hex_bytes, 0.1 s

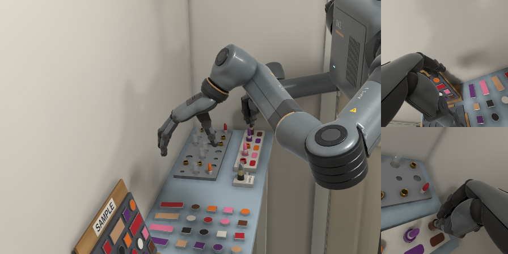R 181 759 1679, 0 100 -1, -45 1 89, 0, tips 18 38 124, 24 53 124, 6 56 125, -14 43 56. L -26 547 1092, 0 100 0, 100 0 6, 96, tips 17 13 122, 29 -106 123, 6 -107 125, -18 -107 121. Base. Camera 821, -2 42 91, 100 4 0

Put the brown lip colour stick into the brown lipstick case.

800800800800800800FFF800800800800800800800800800800800800800800800800800800000800800800800800800800800800800800800800800800
